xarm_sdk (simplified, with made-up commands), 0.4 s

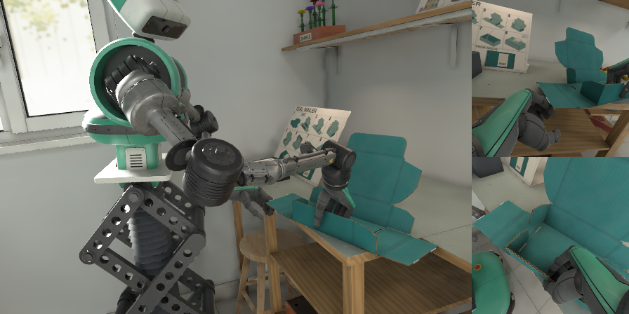R 448 -174 24, -46 7 -88, 74 58 -35, 0, tips 16 38 122, 19 52 124, 3 52 125, -12 50 121, -28 51 109. L 335 30 -14, 43 -64 -64, -90 -39 -21, 26, tips 15 -26 124, 21 -67 125, 4 -68 126, -12 -68 122, -27 -70 109. Base. Camera 180 -1002 422, 7 97 -23, 99 -9 -9
right.set_servo_cartesian([448.3, -173.9, 24.0, -158.6, -18.5, 121.1])
right.set_gripper_position(0)
right.move_thumb(15.8, 38.3, 122.2)
right.move_index(19.0, 51.6, 123.6)
right.move_middle(3.0, 52.3, 124.8)
right.move_ring(-12.0, 49.9, 120.9)
right.move_little(-27.5, 51.0, 109.1)
left.set_servo_cartesian([334.8, 29.7, -14.4, -161.8, -47.9, -80.1])
left.set_gripper_position(233)
left.move_thumb(15.0, -26.2, 124.3)
left.move_index(20.5, -67.1, 125.2)
left.move_middle(4.3, -67.8, 125.6)
left.move_ring(-12.5, -68.1, 121.7)
left.move_little(-27.2, -69.6, 109.3)
base.move(0.0, 0.0, 0.0)

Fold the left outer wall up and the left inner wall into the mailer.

right.set_servo_cartesian([445.6, -173.5, 17.8, -157.6, -18.8, 120.9])
right.move_thumb(16.8, 69.8, 105.5)
right.move_index(19.8, 34.3, 114.8)
right.move_middle(4.6, 44.3, 120.8)
right.move_ring(-11.8, 46.1, 118.9)
right.move_little(-27.5, 50.9, 109.1)
left.set_servo_cartesian([354.7, -16.1, -4.9, -161.9, -47.6, -80.0])
left.set_gripper_position(234)
left.move_thumb(15.0, -25.8, 124.6)
left.move_index(20.8, -66.9, 125.4)
left.move_middle(4.3, -67.7, 125.6)
left.move_ring(-12.5, -68.0, 121.7)
left.move_little(-27.2, -69.4, 109.3)
base.move(-0.1, 0.0, 0.0)
